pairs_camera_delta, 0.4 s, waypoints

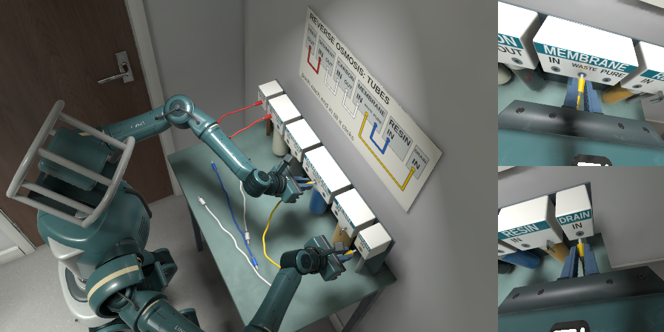R 268 243 1210, 74 3 68, 44 74 -51, 12. L 178 55 1346, 75 3 66, 43 74 -52, 12. Base. Camera 1339, 0 -58 -82

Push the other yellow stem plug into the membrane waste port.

R: position x=-1 y=+0 z=+0 grip=-12 | L: position x=+13 y=-5 z=+4 rotation rx=+0.3 ry=-0.7 rz=-1.1 grip=-12 | base forward=+0 left=+0 turn_left=+0.0
